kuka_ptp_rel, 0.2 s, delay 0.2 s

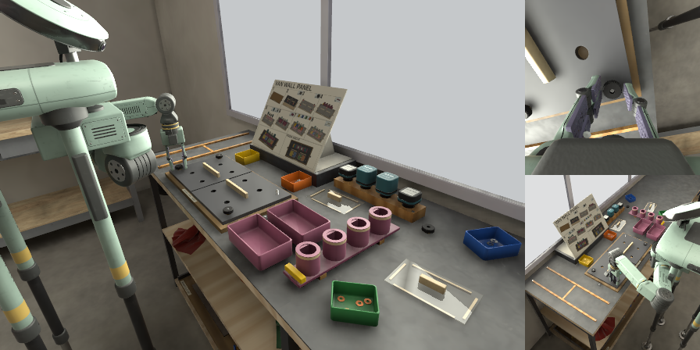R joints -120 102 71 140 68 93 -96, 426 213 51, 0 0 -100, -96 29 0, 37. Torso joints 580. Base. Camera 94 -961 514, 48 77 -42, 83 -55 -7

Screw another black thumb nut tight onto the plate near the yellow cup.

PTP_REL {A1 -0.20, A2 0.53, A3 0.19, A4 -0.03, A5 -0.18, A6 -0.55, A7 -7.35}
